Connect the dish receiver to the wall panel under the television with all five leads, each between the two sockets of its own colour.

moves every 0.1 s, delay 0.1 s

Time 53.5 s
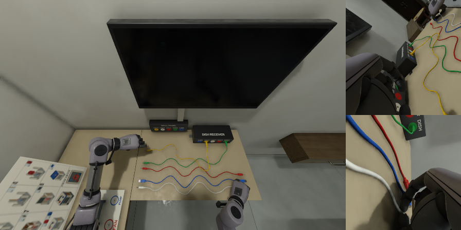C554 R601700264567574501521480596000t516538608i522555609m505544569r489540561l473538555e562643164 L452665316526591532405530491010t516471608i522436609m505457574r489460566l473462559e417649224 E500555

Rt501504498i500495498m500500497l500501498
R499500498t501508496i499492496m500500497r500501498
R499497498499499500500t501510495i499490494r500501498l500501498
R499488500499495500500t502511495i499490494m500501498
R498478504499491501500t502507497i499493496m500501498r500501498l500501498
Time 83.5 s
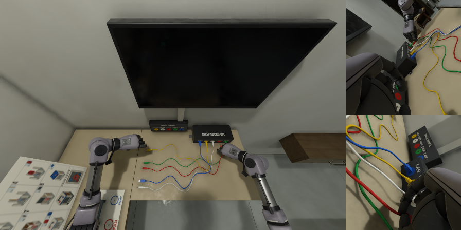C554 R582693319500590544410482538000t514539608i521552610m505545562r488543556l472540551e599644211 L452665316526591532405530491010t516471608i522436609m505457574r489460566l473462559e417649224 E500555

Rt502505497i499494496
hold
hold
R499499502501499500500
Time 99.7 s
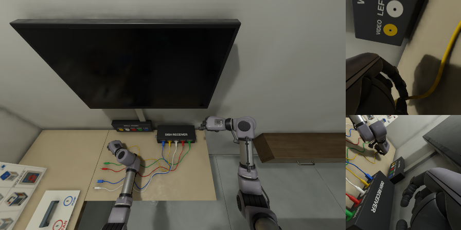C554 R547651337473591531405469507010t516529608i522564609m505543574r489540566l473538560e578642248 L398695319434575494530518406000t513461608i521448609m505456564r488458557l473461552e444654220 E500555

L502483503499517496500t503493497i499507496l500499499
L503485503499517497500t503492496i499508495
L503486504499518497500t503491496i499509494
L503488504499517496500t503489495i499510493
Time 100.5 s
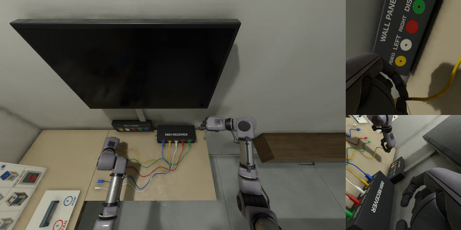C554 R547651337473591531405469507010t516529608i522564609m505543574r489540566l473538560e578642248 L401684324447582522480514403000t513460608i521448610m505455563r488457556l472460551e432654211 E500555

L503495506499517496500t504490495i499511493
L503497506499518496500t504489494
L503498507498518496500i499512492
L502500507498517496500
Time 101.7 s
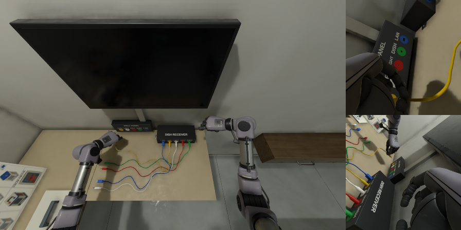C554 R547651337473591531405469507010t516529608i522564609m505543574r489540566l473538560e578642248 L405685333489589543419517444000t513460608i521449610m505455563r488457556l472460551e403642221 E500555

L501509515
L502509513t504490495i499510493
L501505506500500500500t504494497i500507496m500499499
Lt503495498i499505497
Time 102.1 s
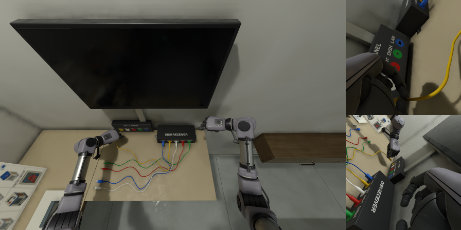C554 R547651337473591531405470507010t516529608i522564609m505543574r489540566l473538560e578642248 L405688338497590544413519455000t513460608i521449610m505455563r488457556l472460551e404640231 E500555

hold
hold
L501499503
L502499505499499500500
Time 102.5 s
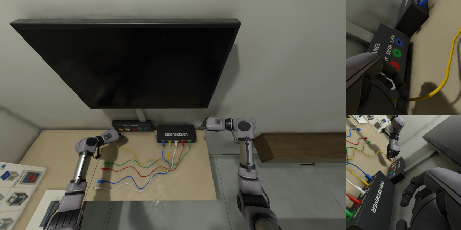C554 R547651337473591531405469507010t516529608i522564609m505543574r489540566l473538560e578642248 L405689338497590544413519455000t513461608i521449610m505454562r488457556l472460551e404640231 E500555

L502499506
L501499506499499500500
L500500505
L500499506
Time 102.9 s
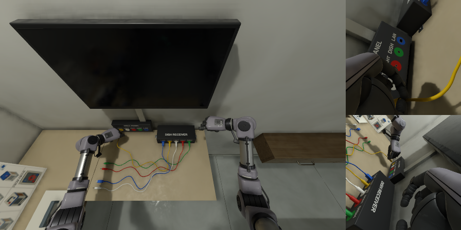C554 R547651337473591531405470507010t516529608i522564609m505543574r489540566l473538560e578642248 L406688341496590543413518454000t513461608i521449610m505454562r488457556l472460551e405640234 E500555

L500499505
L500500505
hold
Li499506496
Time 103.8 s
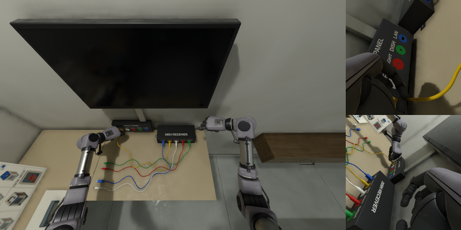C554 R547651337473591531405469507010t516529608i522564609m505543574r489540566l473538560e578642249 L406688343496590543414519453000t513461608i521449610m505454562r488457556l472460551e407640237 E500555

L500498506503500500500
L500498506503500500500
L500498507504500500500
L500497508504500500500
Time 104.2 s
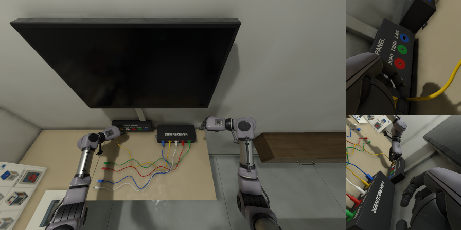C554 R547652337473591530405469507010t516529608i522564609m505543574r489540566l473538560e578642249 L405688345496589546414520454000t513461608i521449610m505454562r488457556l472460551e407640237 E500555

L500497510504500500500
L500496510504500500500
L501496511504500500500
L500495511504500500500
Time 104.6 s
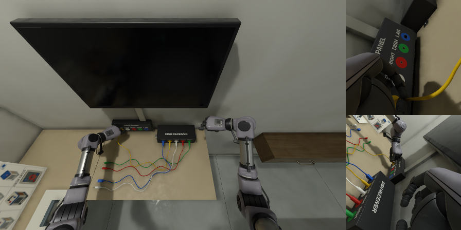C554 R547652337473591530405470507010t516529608i522564609m505543574r489540566l473538560e578642249 L405688346496587550414522455000t513461608i521450609m505454562r488457556l472460551e407640237 E500555

L500494511504500500500
L500494511
hold
hold
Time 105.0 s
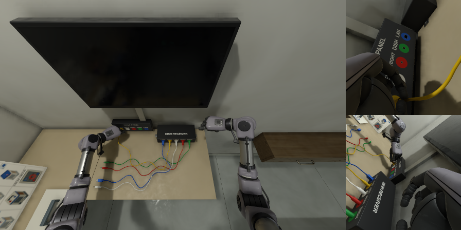C554 R547652336473591530405470507010t516529608i522564609m505543574r489540566l473538560e578641249 L405688346496585552414524456000t513462607i521450609m505454562r488457556l472460551e406640237 E500555

L501493513t504489496i499509495
L501492515t504490496i499507495
L500492516t504491497i500506496
L500493515
L500494510t503491498
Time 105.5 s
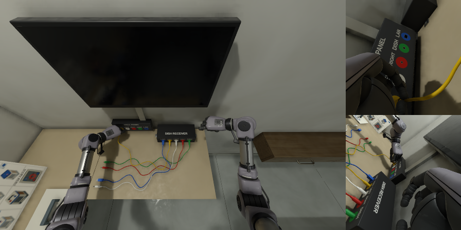C554 R547652336473591530405470507010t516529608i522564609m505543574r489540566l473538560e578641249 L406688347496585552414524456000t513463607i521451609m505454562r488457556l472460551e407639238 E500555

L500495505t503492498i500505497
L500497501i500504497
L500499498t503492498
L500500498
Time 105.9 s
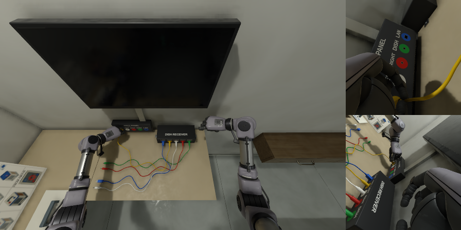C554 R547651337473591530405469507010t516529608i522564609m505543574r489540566l473538560e578642249 L405688346496584553414524456000t513463608i521450610m505454562r488457556l472460551e406640235 E500555

hold
Lt503495498i500504497m500501501
Lt503497499i500503498m500501503r500501502l500500502
Lm500501504r500501503l500501502
Lr500501503l500501503
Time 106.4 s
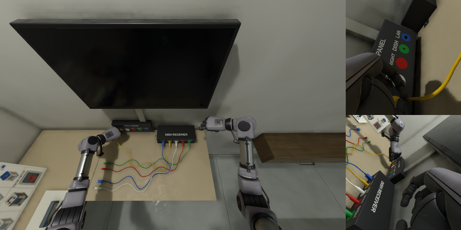C554 R547651337473591531405469507010t516529608i522564609m505543574r489540566l473538560e578642248 L405688345496584554414524456000t513462608i521448610m505455564r488458557l472460552e406640234 E500555

Lm500501502
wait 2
L500500497t503498499i500502498m500500501r500501501l500500501
L500500496t502502500i500496499m500500504r500501503l500501503
L500500495t502508500i501490499m500500506r500501505l500501504
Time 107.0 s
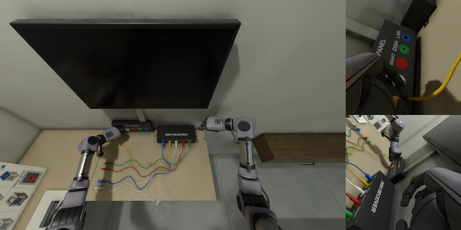C554 R547651337473591531405469507010t516529608i522564609m505543574r489540566l473538560e578642248 L405688345496584554413524456000t513462608i521448611m505457567r488459560l473461554e406640234 E500555

L500498495t501509501i501489500m500500506r500501505l500501504
L500494495t501507500
L500489495r500500502
L499480490
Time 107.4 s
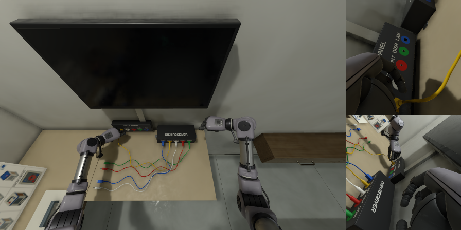C554 R547651337473591531405469507010t516529608i522564609m505543574r489540566l473538560e578642248 L406687343496584554414524456008t515470609i522437610m505457574r489460565l473462559e404641231 E500555

L499474485500499500500
L500478485500493501500
L501484487500487502500
L502488485500484502500
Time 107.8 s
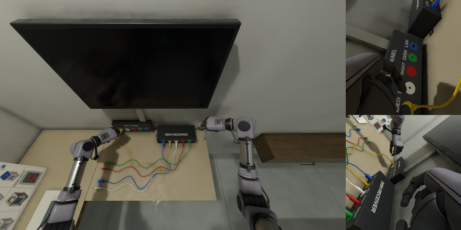C554 R547651337473591531405469507010t516529608i522564609m505543574r489540566l473538560e578642248 L405677338493584553415523452010t516471608i522436610m505457574r489460566l473462559e400640223 E500555

L500490482501483503500
L497492479501483503500
L497494477501483503500
L496496476501482503500
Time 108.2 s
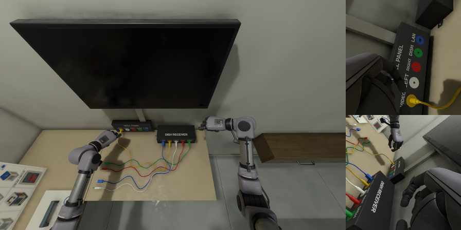C554 R547651337473591530405469507010t516529608i522564609m505543574r489540566l473538560e578642248 L404673330477584550429521433010t516471608i522436610m505457574r489460566l473462559e403644211 E500555

L496499475501482503500
L495500474501483503500
L495502473501482503500
L494504473500482503500
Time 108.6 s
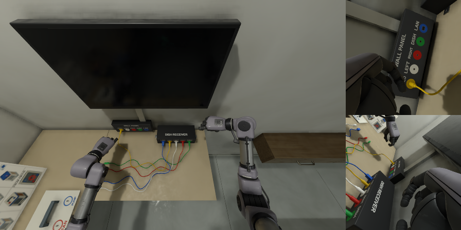C554 R547651337473591531405469507010t516529608i522564609m505543574r489540566l473538560e578642248 L402672318462582543448519417010t516471608i522436610m505457574r489460566l473462559e410647199 E500555

L494506473500483503500
L494508474501483504500
L494510474501482504500
L494512476500482503500
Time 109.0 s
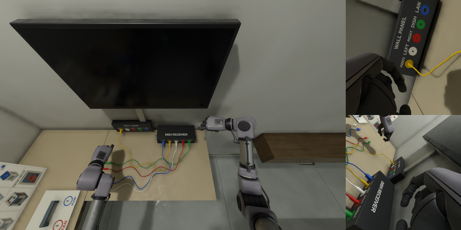C554 R547651337473591531405469507010t516529608i522564609m505543574r489540566l473538560e578642248 L399674306448580532471519406010t516471608i522436610m505457574r489460566l473462559e420650189 E500555

L494513478500483503500
L494514480500483503500
L495515482500482503500
L496516486501482504500
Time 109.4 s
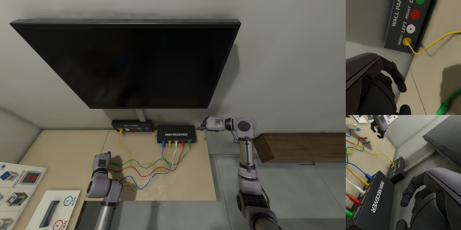C554 R547651337473591531405469507010t516529608i522564609m505543574r489540566l473538560e578642248 L397679296440578519493518402010t516471608i522436610m505457574r489460566l473462559e430651184 E500555

L497518489501484504500
L498520492500490502500
L498520494
L499513496
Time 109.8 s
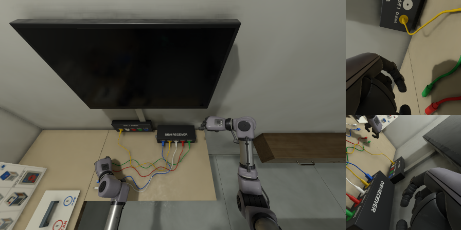C554 R547651337473591531405470507010t516529608i522564609m505543574r489540566l473538560e578642248 L395687290433575503517519403010t516471608i522436610m505457574r489460566l473462559e437652184 E500555

L500505498500500500500
hold
L500500501
hold
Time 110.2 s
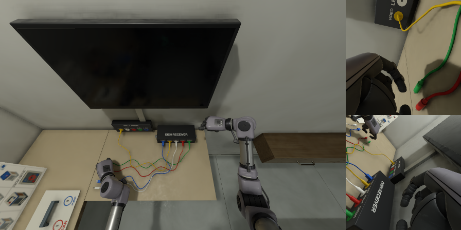C554 R547651337473591531405469507010t516529608i522564609m505543574r489540566l473538560e578642248 L395690289433574503517519403010t516471608i522436610m505457574r489460566l473462559e437652184 E500555

hold
hold
L500499501
hold
hold
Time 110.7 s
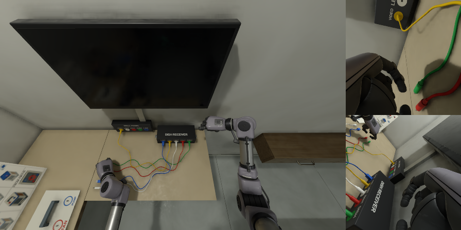C554 R547651337473591531405469507010t516529608i522564609m505543574r489540566l473538560e578642248 L395690289433574503517519403010t516471608i522436610m505457574r489460566l473462559e437652184 E500555

hold
L499508500t500498500i500501500
L499515500t500493499i500505498m500500499r500500499l500500499
L499518500500501500500t500497500i500502500m500499500r500500499l500501500
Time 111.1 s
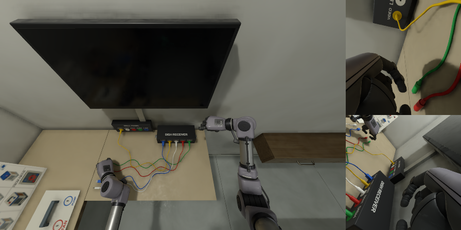C554 R547651337473591531405469507010t516529608i522564609m505543574r489540566l473538560e578642248 L394693289433574503517519403008t516470608i522437610m505457574r489460566l473462559e437652184 E500555

L500519499t500498499i500502499m500500499l500501500
L500516499t501493497i500507497m500500498r500500498l500500498
L500511500t500502500i500500501m500501500r500500501l500499500
Lt500498499i500504499m500500499r500500499l500499500
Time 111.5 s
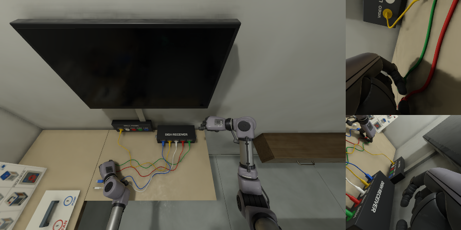C554 R547651337473591531405470507010t516529608i522564609m505543574r489540566l473538560e578642248 L394700289433574503516519403000t516464606i522443607m505456573r489460564l473463558e436652185 E500555

L500502500t499504502i500496502m500500501r500500501l500500501
L500502499500500500500t499504503r500500501l500500501
Li500495503
Lt500504502i500495502
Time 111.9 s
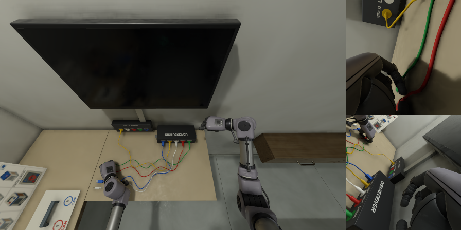C554 R547651337473591531405469507010t516529608i522564609m505543574r489540566l473538560e578642248 L394700289433574504516520403002t515466607i522441609m505457574r489460566l473462559e436652185 E500555

Lt500504502
Lt501498501i500501501
Lt501495501i500504501
Li500505500
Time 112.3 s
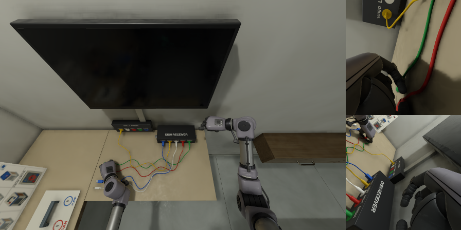C554 R547651337473591531405469507010t516529608i522564609m505543574r489540566l473538560e578642248 L394700289433574504516520403003t515466608i522439610m505457574r489460566l473462560e436652185 E500555

Lt500496500i499505500
Lt500497500i500505500
Lt500497500i500505500
Lt500501500i500501500
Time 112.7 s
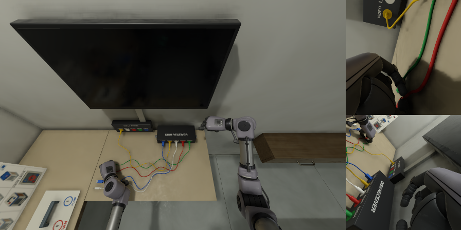C554 R547651337473591531405469507010t516529608i522564609m505543574r489540566l473538560e578642248 L394700289433574504516520403000t515461609i522443610m505457574r489460566l473462560e436652185 E500555

Lt501498498i500504498r500500499l500500499
Lt501496497i500505497m500500497r500500497l500500497
hold
Lm500500497r500500497l500500498
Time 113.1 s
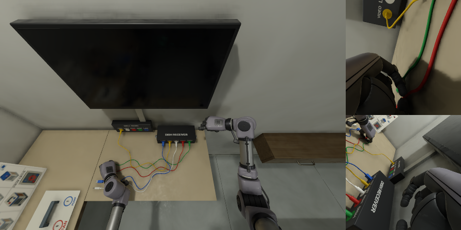C554 R547651337473591531405469507010t516529608i522564609m505543574r489540566l473538560e578642248 L394700289433574504516520403000t515461608i522444609m505457572r489460564l473462558e436652185 E500555

Lm500500497r500500497l500500498
Lm500500497r500500497l500500498
Lm500500497r500500497l500500498
hold
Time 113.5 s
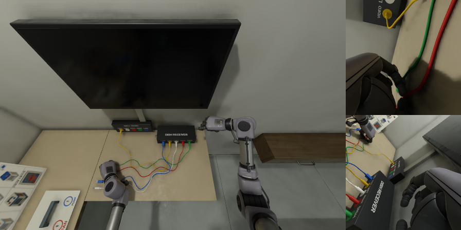C554 R547651337473591531405469507010t516529608i522564609m505543574r489540566l473538560e578642248 L394700289433574504516520403000t515461608i522444609m505456568r489460560l473462555e436652185 E500555

L500502497t501494497i499507497m500500497r500499498l500499498
L500500498t501490495i499510495m500499498
L501495498499501500500t502489494i499512494m500499498r500499499
L502485500499505499500m500499498r500499499l500499498
L504476504499510498500t503493496i500508495r500499498
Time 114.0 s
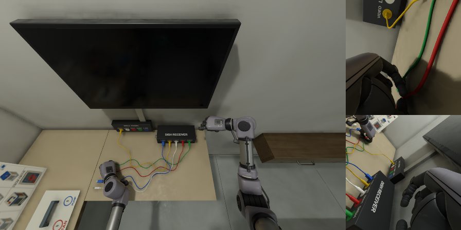C554 R547651337473591531405469507010t516529608i522564609m505543574r489540566l473538560e578642248 L394699289433574504516519403000t514460608i522445610m505456565r488459558l473461553e436652185 E500555

L507472510499515497500t503495498i500505497m500500498
L511472514498517497500r500499499l500499499
L515474518498518496500t503494497i500506496
L518477522498518496500t503493497i500507496
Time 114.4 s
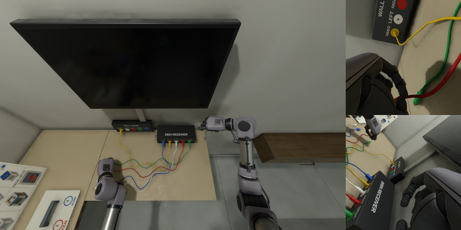C554 R547651337473591531405469507010t516529608i522564609m505543574r489540566l473538560e578642248 L398688293438577515497517401000t514459608i521446610m505455563r488458556l472460551e433651182 E500555

L520480524498519496500t503492496i499509495
L521484526498518496500t503491495i499510494
L522487527498519496500t503489495i499511493
L522490528498519496500
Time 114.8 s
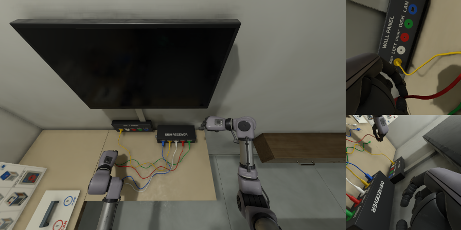C554 R547651337473591531405469507010t516529608i522564609m505543574r489540566l473538560e578642248 L406680304449581528471515405000t514459608i521446610m505455562r488457556l472460550e432652188 E500555

L521495527497518496500
L520498526497518496500
L518501525498518495500
L516503524498518495500
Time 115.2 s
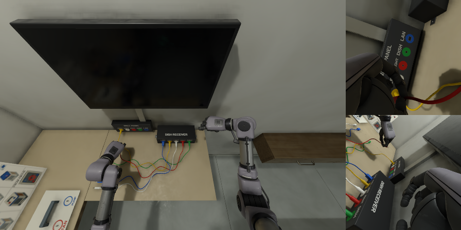C554 R547651337473591531405470507010t516529608i522564609m505543574r489540566l473538560e578642248 L416677316463585538447514416000t513458608i521446610m505455562r488457556l472460550e429653201 E500555

L514506523498519496500
L513508522498519496500
L511510520498518495500
L508512517497518495500
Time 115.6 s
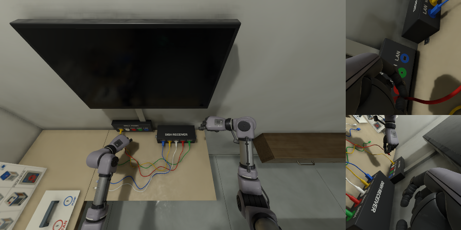C554 R547651337473591531405470507010t516529608i522564609m505543574r489540566l473538560e578642248 L424679327479588544426516434000t513458608i521446610m505455562r488457556l472460550e423652212 E500555

L506514517497517496500
L505515517498515497500
L504515517499508498500
L503513515
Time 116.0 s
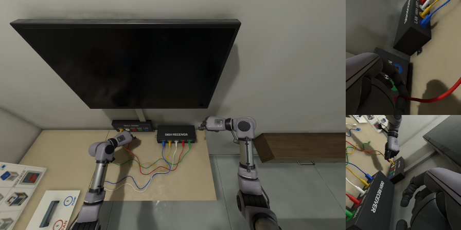C554 R547651337473591531405470507010t516529608i522564609m505543574r489540566l473538560e578642248 L427685334495590544413518453000t513458608i521446610m505455562r488457556l472460550e419649225 E500555

L502507508
L501502502t504492496i499509495
Lt503495498i499506497
Lt503496498
